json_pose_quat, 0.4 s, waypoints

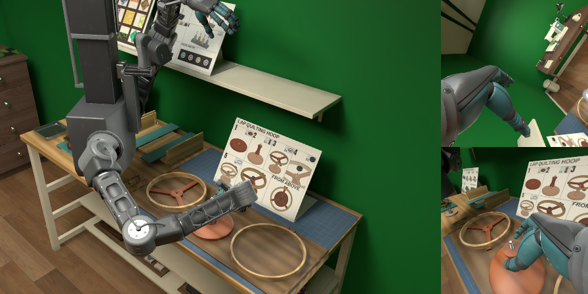R 429 -187 127, -61 12 -78, 20 98 -1, 36, tips 15 12 124, 16 81 126, 6 44 74, -10 40 66. L 436 -115 733, 56 4 -83, -58 73 -36, 96, tips 15 12 123, 21 -106 124, 4 -106 125, -13 -107 122. Base. Camera 520 -1416 1098, -5 86 -51, 100 7 3
{"right": {"position": [0.429, -0.187, 0.127], "rotation": [0.330, -0.099, -0.938, -0.028], "gripper": 0.036, "thumb": [0.015, 0.012, 0.124], "index": [0.016, 0.081, 0.126], "middle": [0.006, 0.044, 0.074], "ring": [-0.010, 0.040, 0.066]}, "left": {"position": [0.436, -0.115, 0.733], "rotation": [0.280, -0.355, 0.887, -0.092], "gripper": 0.096, "thumb": [0.015, 0.012, 0.123], "index": [0.021, -0.106, 0.124], "middle": [0.004, -0.106, 0.125], "ring": [-0.013, -0.107, 0.122]}, "base": [0.000, 0.000, 0.000]}

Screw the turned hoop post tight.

{"right": {"position": [0.425, -0.187, 0.126], "rotation": [0.114, -0.101, -0.988, -0.009], "gripper": 0.035, "thumb": [0.015, 0.011, 0.124], "index": [0.016, 0.082, 0.126], "middle": [0.006, 0.043, 0.074], "ring": [-0.010, 0.041, 0.065]}}
